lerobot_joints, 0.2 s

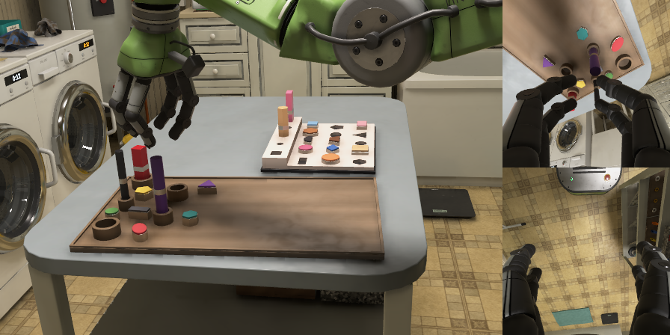R joints -29 -37 87 60 123 144 62, 387 -28 127, 0 0 -100, 0 100 0, 126, tips 18 -74 147, 18 74 147, -18 74 147, -18 -74 147. L joints 78 -14 72 57 50 -128 -59, 197 651 144, 12 20 -97, -89 46 -1, 24, tips 19 20 147, 18 -20 147, -18 -21 147, -18 20 147. Torso joints 791. Base. Camera -523 235 401, 87 33 -37, 34 -94 -5
{"right_j1.pos": -28.7, "right_j2.pos": -36.7, "right_j3.pos": 87.1, "right_j4.pos": 60.5, "right_j5.pos": 122.9, "right_j6.pos": 144.3, "right_j7.pos": 61.6, "right_grip.pos": 100, "right_thumb_x.pos": 18.4, "right_thumb_y.pos": -73.8, "right_thumb_z.pos": 146.7, "right_index_x.pos": 18.4, "right_index_y.pos": 73.6, "right_index_z.pos": 146.7, "right_middle_x.pos": -18.4, "right_middle_y.pos": 73.6, "right_middle_z.pos": 146.7, "right_ring_x.pos": -18.4, "right_ring_y.pos": -73.6, "right_ring_z.pos": 146.7, "left_j1.pos": 77.8, "left_j2.pos": -14.2, "left_j3.pos": 72.1, "left_j4.pos": 56.8, "left_j5.pos": 49.7, "left_j6.pos": -127.6, "left_j7.pos": -58.6, "left_grip.pos": 19, "left_thumb_x.pos": 18.7, "left_thumb_y.pos": 20.2, "left_thumb_z.pos": 146.9, "left_index_x.pos": 18.4, "left_index_y.pos": -20.2, "left_index_z.pos": 146.7, "left_middle_x.pos": -18.4, "left_middle_y.pos": -20.6, "left_middle_z.pos": 146.7, "left_ring_x.pos": -18.4, "left_ring_y.pos": 20.4, "left_ring_z.pos": 146.6, "t1.pos": 791.3, "forward.pos": 0.0, "left.pos": 0.0, "turn_left.pos": 0.0}

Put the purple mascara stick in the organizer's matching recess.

{"right_j1.pos": -28.6, "right_j2.pos": -36.7, "right_j3.pos": 87.2, "right_j4.pos": 60.5, "right_j5.pos": 122.9, "right_j6.pos": 144.2, "right_j7.pos": 61.5, "right_grip.pos": 100, "right_thumb_x.pos": 18.4, "right_thumb_y.pos": -73.8, "right_thumb_z.pos": 146.7, "right_index_x.pos": 18.4, "right_index_y.pos": 73.6, "right_index_z.pos": 146.7, "right_middle_x.pos": -18.4, "right_middle_y.pos": 73.6, "right_middle_z.pos": 146.7, "right_ring_x.pos": -18.4, "right_ring_y.pos": -73.6, "right_ring_z.pos": 146.7, "left_j1.pos": 78.9, "left_j2.pos": -13.2, "left_j3.pos": 70.3, "left_j4.pos": 56.5, "left_j5.pos": 47.9, "left_j6.pos": -125.9, "left_j7.pos": -59.5, "left_grip.pos": 19, "left_thumb_x.pos": 18.7, "left_thumb_y.pos": 19.7, "left_thumb_z.pos": 146.4, "left_index_x.pos": 18.4, "left_index_y.pos": -20.5, "left_index_z.pos": 146.4, "left_middle_x.pos": -18.4, "left_middle_y.pos": -20.5, "left_middle_z.pos": 146.5, "left_ring_x.pos": -18.4, "left_ring_y.pos": 20.2, "left_ring_z.pos": 146.7, "t1.pos": 791.3, "forward.pos": 0.0, "left.pos": 0.1, "turn_left.pos": 0.0}
